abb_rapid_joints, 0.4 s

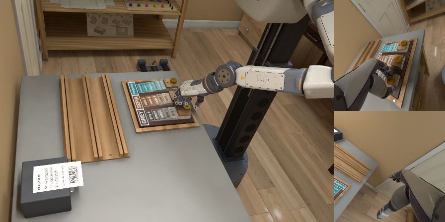R joints 92 41 -79 120 -118 92 -104, 519 -114 359, 0 0 -100, 100 0 0, 96, tips 15 -12 123, 21 106 124, 4 106 125, -13 107 122, -28 104 102. L joints 39 73 -81 122 40 -30 22, 379 234 48, -1 0 -100, -72 70 1, 32, tips 15 -23 125, 24 -70 126, 6 -70 125, -10 -40 66, -22 -39 60. Torso joints 806. Camera 799 936 731, -33 -67 -67, -94 29 17
T_ROB_R: MoveAbsJ [92.3,41.4,-79.0,119.9,-118.4,91.6,-104.5], vmax, fine, tool0;
T_ROB_R: g_MoveTo 96.0;
T_ROB_R: Set_thumb [14.9,-12.0,123.1];
T_ROB_R: Set_index [21.1,105.6,124.2];
T_ROB_R: Set_middle [3.9,106.3,125.3];
T_ROB_R: Set_ring [-12.5,106.7,121.6];
T_ROB_R: Set_little [-28.1,104.4,102.2];
T_ROB_L: MoveAbsJ [38.6,73.1,-81.3,122.1,40.2,-29.6,21.8], vmax, fine, tool0;
T_ROB_L: g_MoveTo 31.7;
T_ROB_L: Set_thumb [14.7,-23.4,124.7];
T_ROB_L: Set_index [23.9,-70.1,125.6];
T_ROB_L: Set_middle [6.0,-70.1,125.2];
T_ROB_L: Set_ring [-9.8,-39.9,66.2];
T_ROB_L: Set_little [-21.6,-39.0,59.5];
Set_torso [806.3];

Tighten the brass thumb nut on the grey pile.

T_ROB_L: MoveAbsJ [20.4,65.9,-66.2,129.5,7.0,-59.5,72.6], vmax, fine, tool0;
T_ROB_L: g_MoveTo 32.2;
T_ROB_L: Set_thumb [14.8,-23.2,124.7];
T_ROB_L: Set_index [23.9,-70.0,125.6];
T_ROB_L: Set_middle [6.0,-71.0,125.4];
T_ROB_L: Set_ring [-9.9,-39.8,66.1];
T_ROB_L: Set_little [-21.4,-39.0,59.6];
